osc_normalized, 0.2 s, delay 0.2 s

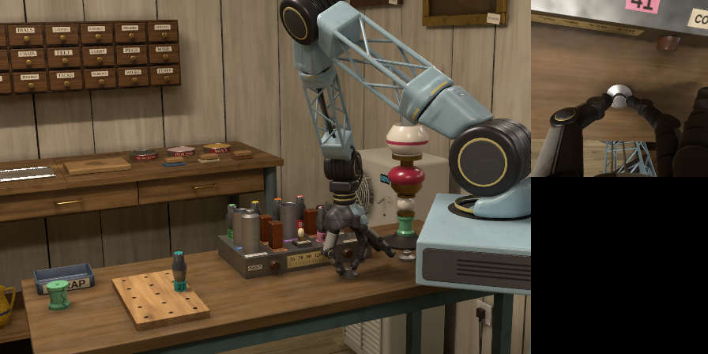R 431 -394 38, -3 -4 -100, -70 -71 5, 22, tips 0 -24 175, 30 124 157, 0 22 178, -30 125 157. Base. Camera 44 1346 669, 33 -92 -21, -94 -33 -3

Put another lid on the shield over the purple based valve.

[0.001, 0.000, 0.040, 0.000, 0.000, 0.000, 0.95, 0.000, 0.038, -0.014, 0.000, -0.019, 0.014, 0.000, -0.064, -0.023, 0.000, -0.031, 0.024, 0.000, 0.000, 0.000]
